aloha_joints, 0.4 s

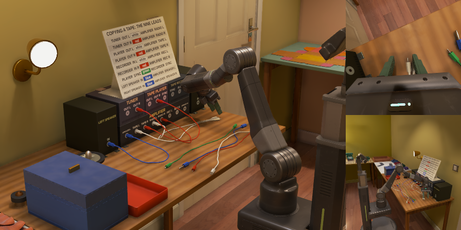R joints 15 41 70 -31 74 104, 563 -311 841, -17 -47 -87, -94 33 1, 44. Torso joints 242. Base. Camera -776 1728 1738, 58 -74 -35, -79 -62 -1
[0.267, 0.714, 1.225, -0.544, 1.289, 1.814, 0.40, 0.242, 0.000, 0.000, 0.000]

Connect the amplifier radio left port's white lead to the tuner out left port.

[0.274, 0.727, 1.272, -0.558, 1.226, 1.827, 0.40, 0.242, 0.000, 0.000, 0.000]
